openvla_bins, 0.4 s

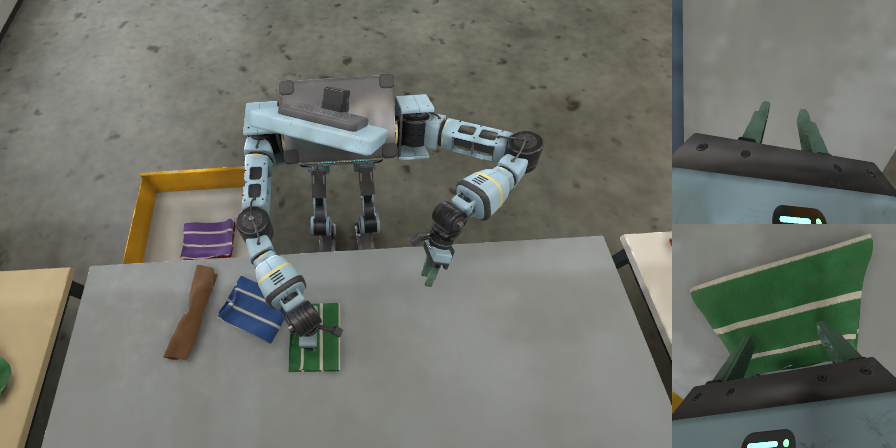R -73 337 1143, 5 44 90, -2 90 -44, 88. L 274 161 1115, -17 86 48, -1 -49 87, 39. Base. Camera 2000, -5 -45 -89

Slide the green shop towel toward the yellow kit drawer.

128 134 138 128 128 128 204 128 128 128 128 128 128 91 128 128 128
